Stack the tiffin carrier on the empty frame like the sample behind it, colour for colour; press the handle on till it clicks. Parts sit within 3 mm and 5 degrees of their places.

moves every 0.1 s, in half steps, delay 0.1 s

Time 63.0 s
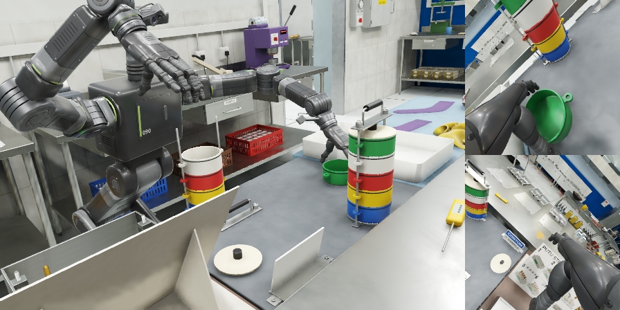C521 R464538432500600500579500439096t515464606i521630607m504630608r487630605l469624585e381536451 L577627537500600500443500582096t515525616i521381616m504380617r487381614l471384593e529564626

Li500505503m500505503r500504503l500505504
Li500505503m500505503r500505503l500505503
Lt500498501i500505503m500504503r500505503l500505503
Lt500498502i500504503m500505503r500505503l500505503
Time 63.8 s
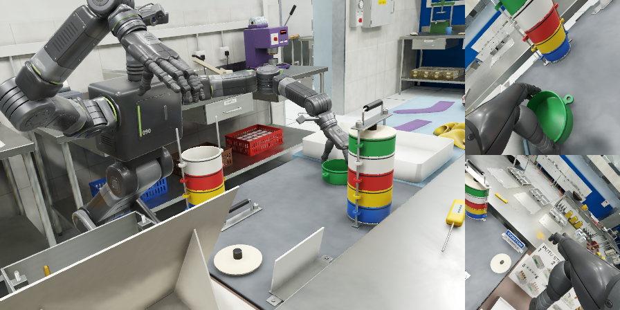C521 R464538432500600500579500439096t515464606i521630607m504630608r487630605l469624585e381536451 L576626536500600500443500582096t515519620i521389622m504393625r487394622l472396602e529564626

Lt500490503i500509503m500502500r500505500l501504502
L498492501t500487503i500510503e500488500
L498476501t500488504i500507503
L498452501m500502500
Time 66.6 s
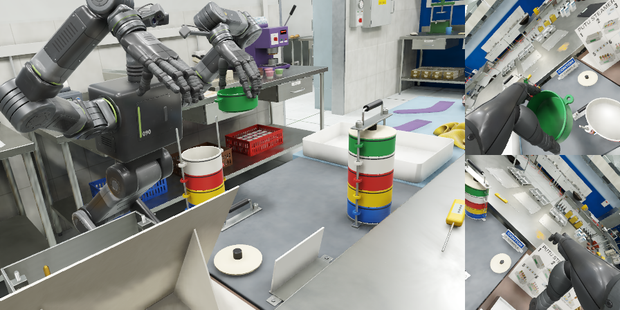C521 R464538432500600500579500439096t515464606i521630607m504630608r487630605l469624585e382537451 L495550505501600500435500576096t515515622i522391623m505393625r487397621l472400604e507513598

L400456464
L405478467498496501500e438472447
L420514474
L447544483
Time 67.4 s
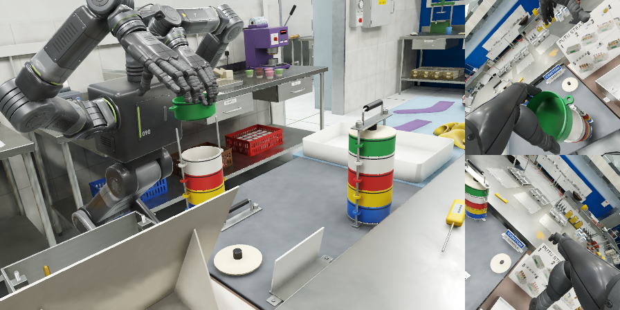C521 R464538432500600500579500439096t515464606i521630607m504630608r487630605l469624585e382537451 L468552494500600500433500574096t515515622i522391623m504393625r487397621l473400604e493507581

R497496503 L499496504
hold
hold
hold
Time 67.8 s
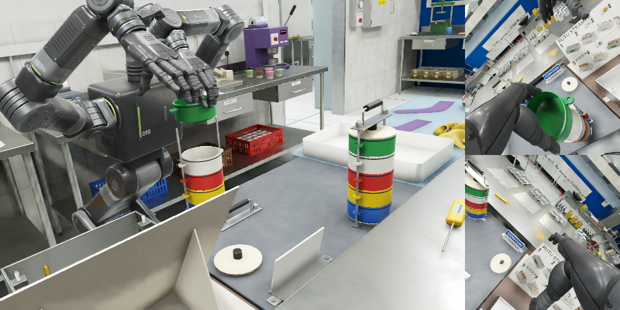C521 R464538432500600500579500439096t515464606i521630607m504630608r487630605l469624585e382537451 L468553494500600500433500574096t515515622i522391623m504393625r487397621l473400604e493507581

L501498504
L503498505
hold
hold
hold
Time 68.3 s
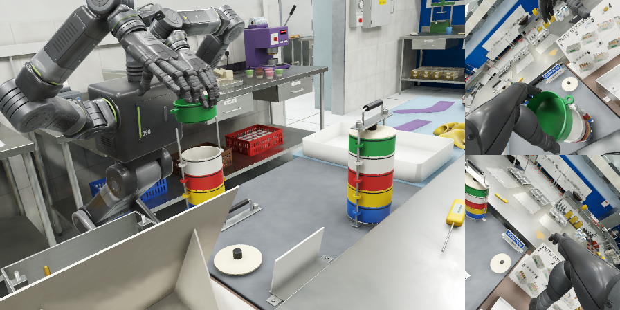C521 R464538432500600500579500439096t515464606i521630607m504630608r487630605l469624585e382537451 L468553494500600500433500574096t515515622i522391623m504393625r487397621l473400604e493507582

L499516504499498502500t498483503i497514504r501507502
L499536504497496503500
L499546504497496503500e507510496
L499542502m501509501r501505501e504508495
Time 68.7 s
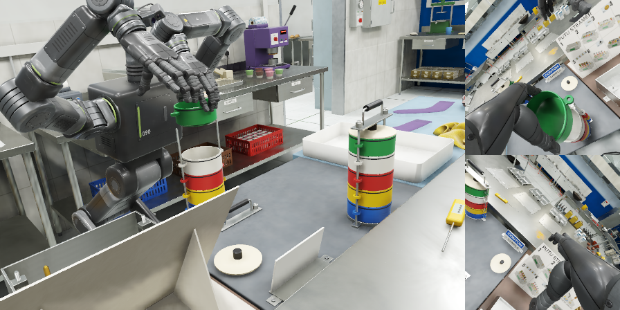C521 R464538432500600500579500439096t515464606i521630607m504630608r487630605l469624585e382537451 L468558494499600499432500573096t515515622i521391623m504394625r487397622l473400604e495509581

L499532502
L497524503
L499518504
L499516504
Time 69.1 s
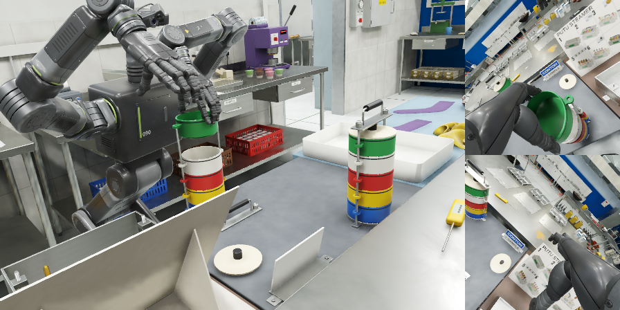C521 R464538432500600500579500439096t515464606i521630607m504630608r487630605l469624585e382537451 L468564494499600498431500573096t515515622i521391623m504394625r487397622l473400604e495510580

L499510504
hold
hold
hold
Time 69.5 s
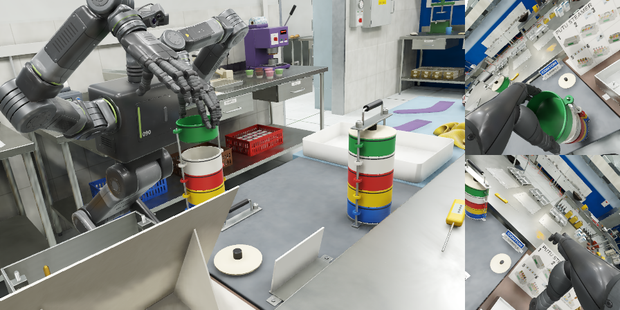C521 R464538432500600500579500439096t515464606i521630607m504630608r487630605l469624585e382537451 L468566494499600498431500573096t514515622i521391623m504394625r487397622l473400604e496511580

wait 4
L497522503500498500500
L499546502t498484503m502510501
L499554502
L499544502
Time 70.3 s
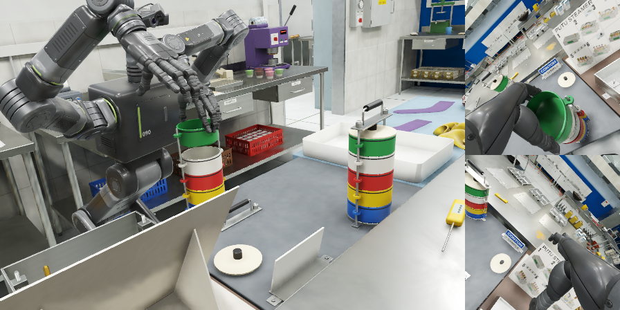C521 R464538432500600500579500439096t515464606i521630607m504630608r487630605l469624585e382537451 L468572494499600499431500572096t514515622i521391623m504394625r487397622l473400604e497513578

L499530504e500506492
L499520504e499502496
L499510504
hold
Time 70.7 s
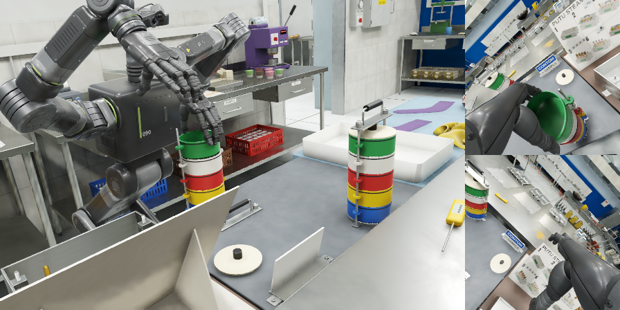C521 R464538432500600500579500439096t515464606i521630607m504630608r487630605l469624585e382537451 L468578494499600499431500572096t514515622i521391623m504394625r487397622l473400604e497514577

hold
hold
Rt500502502i500497503m500499501r500499501
Rt501508508i501490509m501494506r499481508l500495505
Rt501515513i502485512m502486512r500433502l503463520
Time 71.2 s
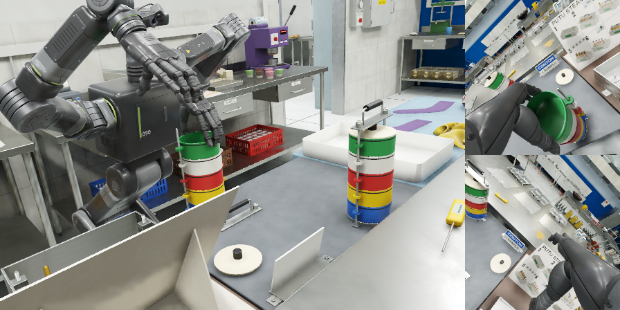C521 R464538432500600500579500439096t515467609i521626611m504628610r487625608l470622587e382537451 L468579494499600499431500572096t514516622i521391623m504394625r487397622l473400604e497514577

Rt498519513i502481513m502485512r502419476l507427506
Rt500516509i502487508m502482511r503439453l508425471
Ri501491504m501488506l506457456
Rt501504502
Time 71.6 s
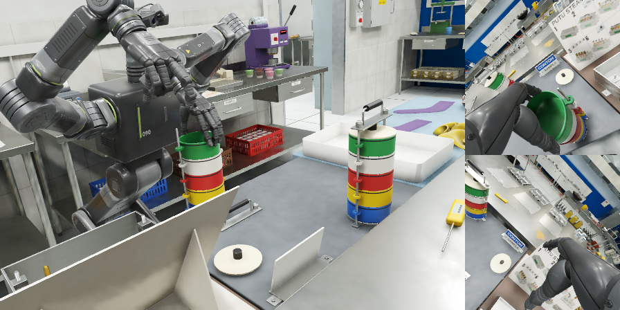C521 R464538432500600500579500439096t515485622i524609623m506610624r489542576l478542580e382537451 L468579494499600499431500572096t514516622i521391623m504394625r487397622l473400604e497514577

Rr501498496l501499492 Lt500484503m501510501r501506501
R503500503t499503501i500498500m500497500r501500498l501500496 Lt500488503i499510503m501507501r501504501
R519522505500504500500t499508501i500493500m500491500 L499498502t500496501i499503501m500502500r500501500
R538546506500508500500t500513501i500491499m500487500r500500499 L499496502t499500500i500499500m500499500r500499500
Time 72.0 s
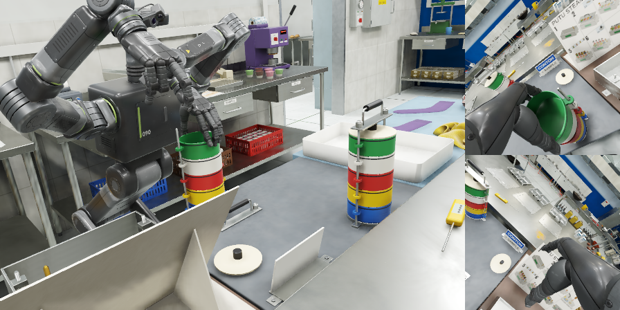C521 R465540432500600500579500439095t515491624i523599626m506603625r490540566l479539560e383537451 L468579494499600499431500572096t515516621i521391623m504394625r487397622l473400604e497514577

R554568507499510502500t500512500i500493499m500487500 L499494502t499501500i500498499m500498499r500498500l500498499
R562578507500512500500t500512500i500492499m500488500 L501484504t500501500i500497499m500498499r500498500l500497498
R564586509498512499500t500513500i500488500m500488500 L501458504t500501500i500496498m500497498r500497500l500497498
R559590510498512499500t500513500i500488500m500488500 L502428509t500503499i500493496m500495497r500494498l500493496
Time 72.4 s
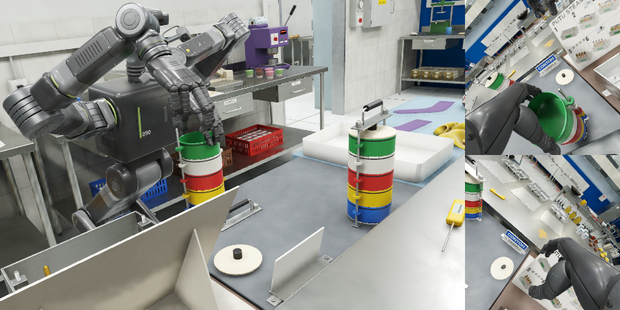C521 R477555433500600500574500433064t515507624i523586625m506586625r490540566l479539560e388542449 L468576494498600499431500572096t514518621i521390622m504391624r487394622l472398603e497513578

R552594508500510500500t500506500i500498500m500498500 L506406522t500508495i500490493m500490493r500490495l499487491
R544596506500508500500t501519498i500492500m500492499r500500498l500501498 L515402542500498500500t501509494i500488492m500488492r501490494l499488491e500468552
R536600506500506500500t500502500i500497500m500497500r499500500l500501500 L527416566500496500500t499505495m500493495r501492494e511470572
R528602506498506499500t501510499i500492499m500493499r500500499l500500499 L536438587500496500500t499501498i500499498m500498499r500494496l500496496e524480586
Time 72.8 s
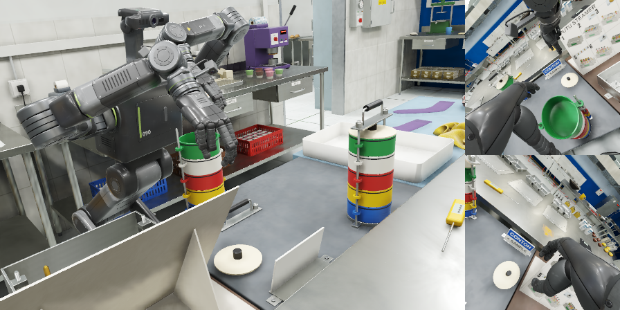C521 R485572434499600500570500429041t515522624i523578625m506578625r490540565l479539559e393547448 L470560499499600498430500572096t515527616i521379616m504380617r487384616l471385594e497509584

R519606505t500493501i500501500m500501501r500500501l500500501 L542464603500496500500t500499500i500502501l500499499e534494595
R515608504501504498500 L545480608501494498500
R512608503 L546488610502494499500t501500500
R508606502 L546488610502494499500i500501500
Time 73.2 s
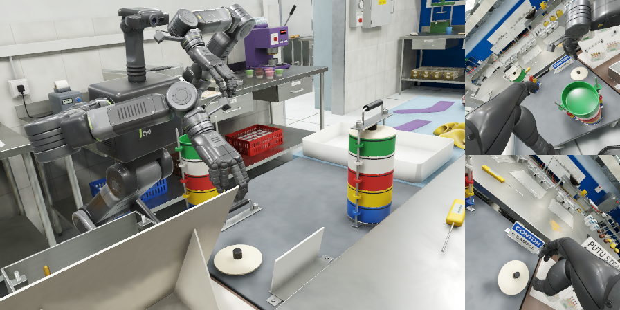C521 R490597434500600500568500426046t515517625i523577625m506578626r490540566l478539560e394558447 L480553522499600498427501569096t515526615i521380616m504380617r487380614l471383592e504507608

R503606503 L546490610502494501500e526524607
R501604502 L544490610502494501500e520528607
R499588502 L544488610502494499500e516534606
R499568502 L545488608502494499500e512542605
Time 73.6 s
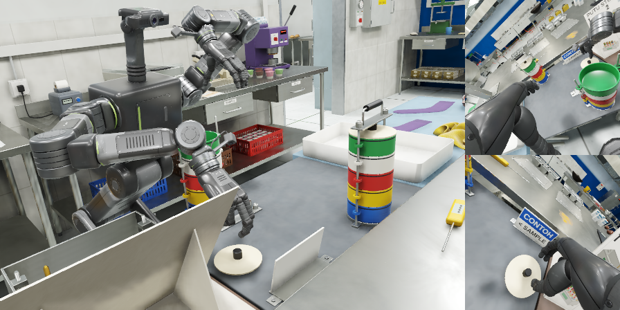C521 R490615434500600500568500426047t515516625i523578625m506578626r490540566l478539560e394565446 L487551541499600499425500566096t515526615i521381616m504380617r487380613l471383592e508511624

R499536502 L545490608502494499500e506550604
R499514502 L539492604502494499500e502552596
L516498583502494499500
L484508556e501524535
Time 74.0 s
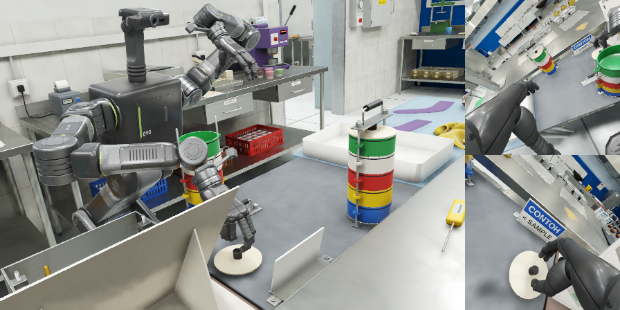C521 R491622434500600500568500426047t515516625i523578625m506578626r490540566l478539560e394569446 L496550563500600499422500563096t515526615i521381616m504380617r487380613l471383592e509523649

L456518523502496501500e503504497
L446520500e501484475
L461512491e498480477
L480504497e499490489
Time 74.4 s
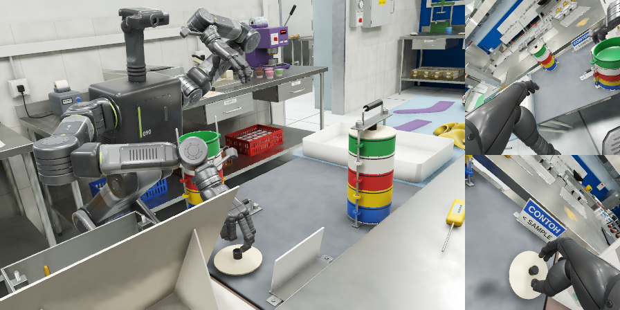C521 R491622434500600500568500426047t515516625i523578625m506578626r490540566l478539560e394569447 L488553565500600500421500561096t515526615i521381616m504380617r487380613l471383592e509522647

L496500501500500500500
hold
L499498502
hold
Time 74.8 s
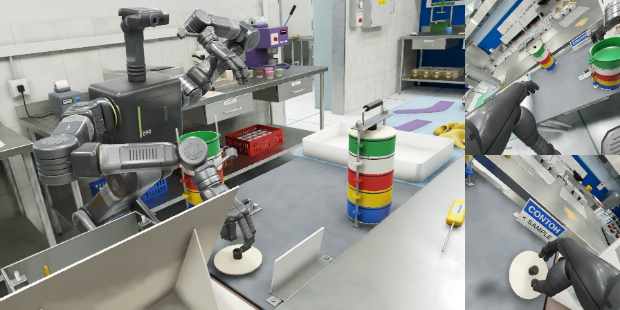C521 R491623434500600500568500426047t515516625i523578625m506578626r490540566l478539560e394569446 L487553565500600500421500561096t515526615i521381616m504380617r487380613l471383592e509521646

L498498501
R498496499 L496498499
hold
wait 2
R499514502t500504500i500497500m500497500
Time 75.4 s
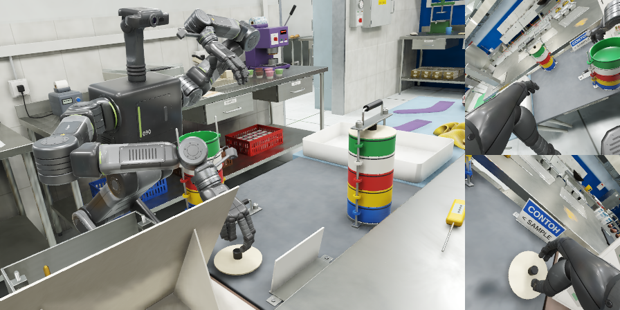C521 R490622434500600500568500426047t515516625i523578625m506578626r490540566l478539560e394569446 L487553565500600500421500561096t515526615i521381616m504380617r487380613l471383592e509521646

R499530504499502502500t500506500i500495500m500494500
R499540504
R499532502t500504499i500498500m500498499
R500518500t501516496i500492498m500492497r500500498l501500498
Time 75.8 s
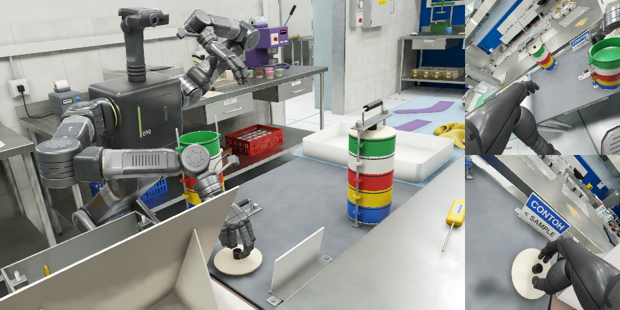C521 R490628434499600500567501426036t515521625i523573625m506572626r490540566l478539560e395571447 L487553565500600500421500561096t515526615i521381616m504380617r487380613l471383592e509521646

Rt500503499i500498499m500497499r500501500l501500500
Rt500510498i500494499m500494499r500500498l500500498
Rt499492502i500503501m500504502r500500501l500500501
R498498501
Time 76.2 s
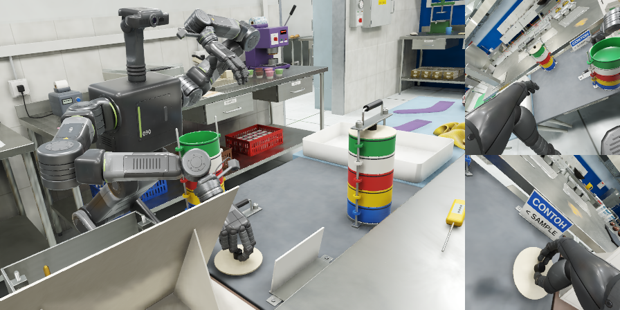C521 R491630434499600500567500426022t516530623i523568624m506567624r490540565l479539558e395572447 L487553565500600500421500561096t515526615i521381616m504380617r487380613l471383592e509521646

Rt499499502i500499501m500497501
Rm500495500
Rt500506500i500496500m500495500
Rt500506500i500495500m500495500
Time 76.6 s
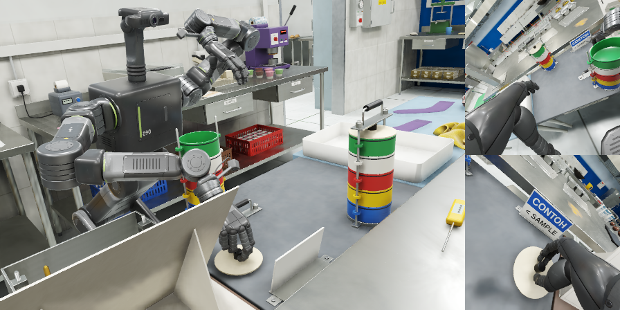C521 R490630434499600500567500426022t515529625i523567625m506565625r490540566l479539560e395572447 L487553565500600500421500561096t515526615i521381616m504380617r487380613l471383592e509521646

Rt500506500i500495500m500495500
Rt500505500i500495500m500494500
Rt500500499i500495500m500500499
Rt501508497i500497499m500496498
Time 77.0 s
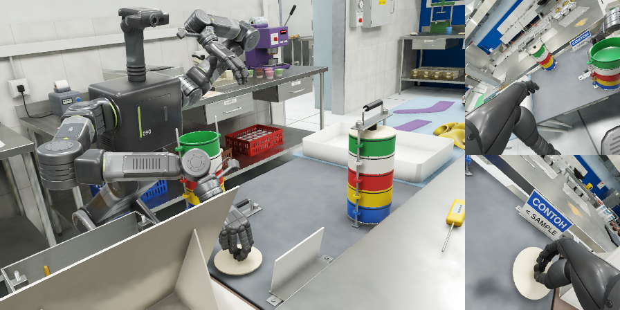C521 R490630434499600500567500426016t515531625i524562626m507562626r490540566l479539560e395572447 L487553565500600500421500561096t515526615i521381616m504380617r487380613l471383592e509521646

Rt501515495i499496498m499494497r500500497l500500497
Rt502518495i499495498m499493498
R499488502t501514496i499495498m500494498r500500497l501500497
R499472502t501512496r500500497l501501498
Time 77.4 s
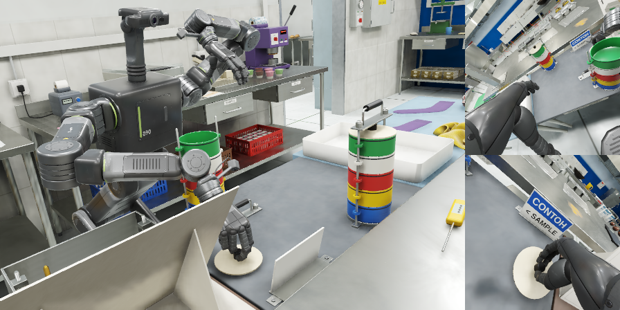C521 R490630434499600500567501426014t515534624i524563625m506562626r490540563l479539557e395572447 L487553565500600500421500561096t515526615i521381616m504380617r487380613l471383592e509521646

R499448502i499494498m500493497l501501498
R499426502r500500497l500500498
R499404504t501513496r500500497l500500498
R496392507t501515496i499493498m500492497l500500498
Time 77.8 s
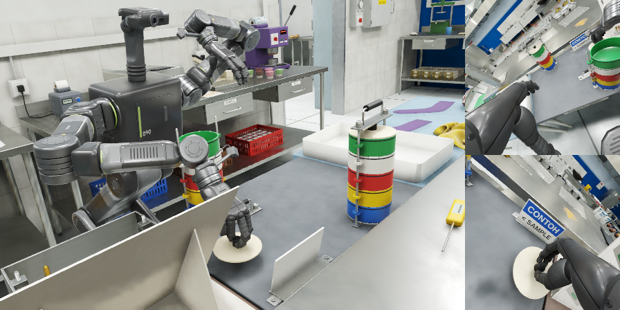C521 R491620434499600500567500426014t515533624i524563625m506562625r490540560l479540554e395569447 L487553565500600500421500561096t515526615i521381616m504380617r487380613l471383592e509521646

R494386515t501516495i499492498r500501498l500501498e498448501
R492386523t501517494m499491496r500501498l500501498e497444503
R489388532m499491496
R486390542r499501499l500501499
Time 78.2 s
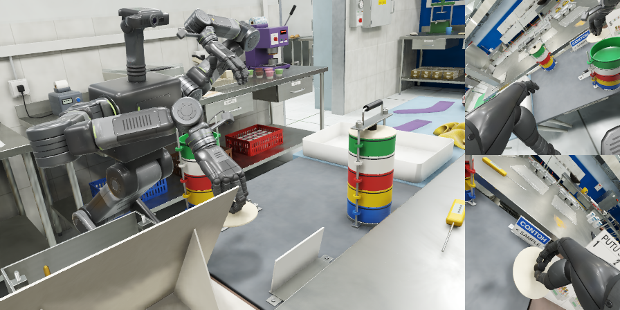C521 R489598437500600500567500426014t515534624i524563625m506562625r490541557l478541552e394559447 L487553565500600500421500561096t515526615i521381616m504380617r487380613l471383592e509521646

R482396551
R479402561
R474408570i498491497r500502499
R472416577
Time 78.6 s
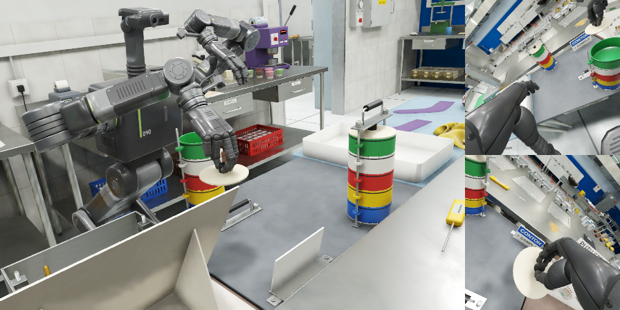C521 R485576450500600500567500426014t515534624i524563625m506562625r490542556l478542551e394548449 L487553565500600500421500561096t515526615i521381616m504380617r487380613l471383592e509521646

R470424585
R468432591
R465438594
R465442594e509452519
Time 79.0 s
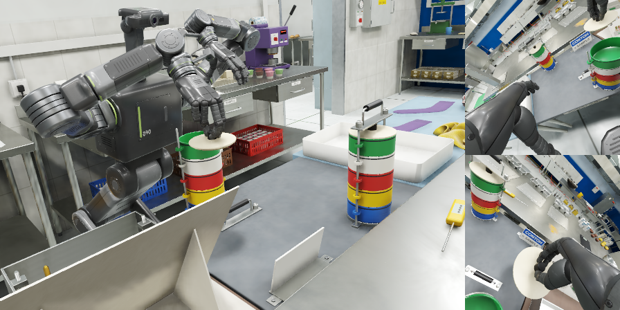C521 R480563465500600500567500426014t515534624i523563625m506562625r490543556l478542551e395542450 L487553565500600500421500561096t515526615i521381616m504380617r487380613l471383592e509521646

R465444596500500500500e503438526
R464444598e498422537
R465454596t500516494e490416543
R467472590e488426542
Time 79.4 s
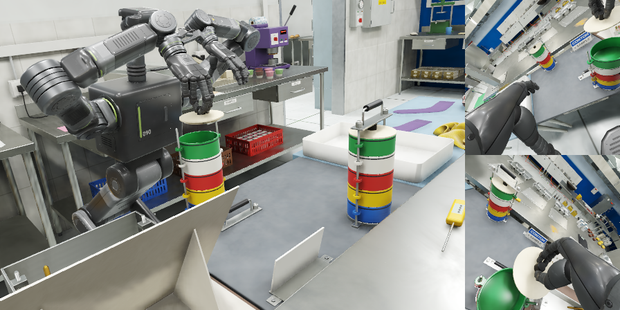C521 R472552486500600499567499426014t515534624i523563625m506562625r490543556l478542551e395526458 L487553565500600500421500561096t515526615i521381616m504380617r487380613l471383592e509521646

R474500570e494454528
R485530537
R495534511
R498522499
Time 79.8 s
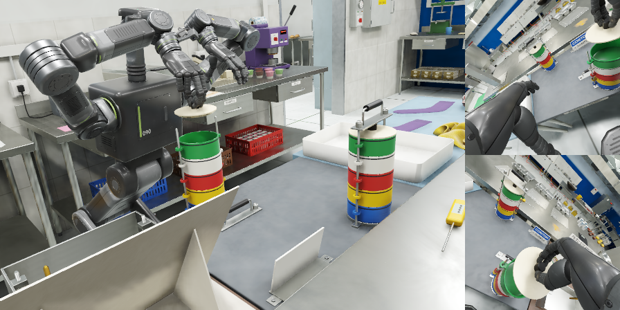C521 R469555496500600499567500426014t515533624i523563625m506562625r490543556l478542551e395520461 L487553566500600500421500561096t515526615i521381616m504380617r487380613l471383592e509521646

hold
hold
hold
R497518503499500498500
